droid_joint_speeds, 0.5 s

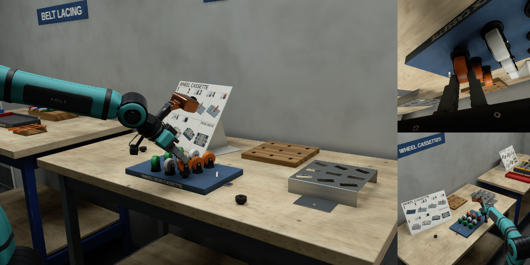R joints 17 -20 126 16 35 -24, 568 -116 86, 66 -3 -75, 5 100 0, 17. Camera 89 -1094 420, 47 85 -23, 87 -49 -4

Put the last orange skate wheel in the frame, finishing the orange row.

[0.00, 0.01, 0.03, 0.02, -0.04, -0.02, 1.00]
